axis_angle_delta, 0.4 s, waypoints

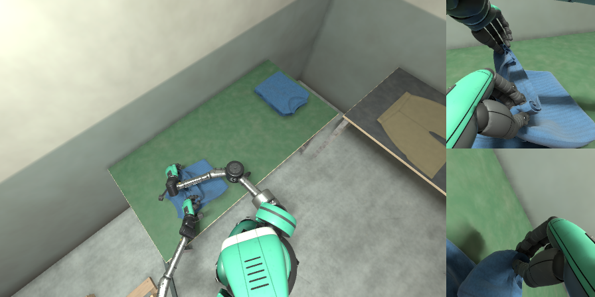R 650 -197 161, -7 -47 -88, 95 -31 9, 0, tips 14 44 123, 20 57 125, 5 56 125, -12 51 122, -28 53 109. L 454 -121 159, -12 -62 -78, -93 35 -14, 0, tips 15 -43 123, 21 -57 126, 3 -55 125, -13 -51 121, -27 -53 109. Base. Camera 174 -9 1366, 24 -34 -91, -87 -50 -4

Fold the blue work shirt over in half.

right position: 1.5 3.8 -1.8; rotation: -0.83 -0.42 0.36 2.5; gripper: 0.0; thumb: 0.4 2.0 -0.9; index: 0.0 -1.5 -0.6; middle: 0.0 -0.6 -0.2; ring: 0.0 0.0 0.0; little: 0.0 0.0 0.0
left position: 1.4 4.0 -1.8; rotation: -0.71 0.70 -0.06 2.9; gripper: 0.1; thumb: 0.3 -2.0 -0.9; index: -0.2 1.5 -0.6; middle: 0.1 0.6 -0.3; ring: 0.0 0.0 0.0; little: 0.0 0.0 0.0
